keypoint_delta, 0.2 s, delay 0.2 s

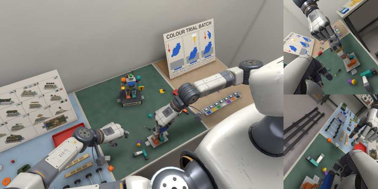R 140 812 432, -2 100 1, -87 -1 -50, 22, tips 17 21 124, 16 70 126, 7 45 63, -10 43 56, -22 42 51. L -52 808 366, 21 97 15, -79 26 -55, 27, tips 15 -18 124, 15 -76 125, 7 -44 74, -10 -40 66, -21 -39 59. Base. Camera 960, 4 79 61, 100 -5 0

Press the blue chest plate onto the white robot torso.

R501499500495501497503501501t500499500i500501500m500500500r500500500l501499501 L501499500499501500499501500t500500500i500499500m500500499l500500500 B500500500
